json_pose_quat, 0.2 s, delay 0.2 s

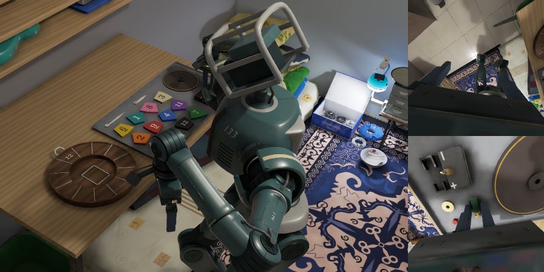R -20 -721 23, -1 -1 -100, 71 -70 0, 22. L 329 259 387, 0 0 -100, 0 -100 0, 110. Base. Camera 495 1154 1412, -20 -73 -65, -98 21 6
{"right": {"position": [-0.020, -0.721, 0.023], "rotation": [0.004, 0.922, 0.386, -0.006], "gripper": 0.022}, "left": {"position": [0.329, 0.259, 0.387], "rotation": [0.000, 1.000, 0.000, 0.000], "gripper": 0.110}, "base": [0.000, 0.000, 0.000]}

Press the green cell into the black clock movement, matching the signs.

{"right": {"position": [-0.021, -0.721, 0.022], "rotation": [0.004, 0.923, 0.386, -0.006], "gripper": 0.000}}
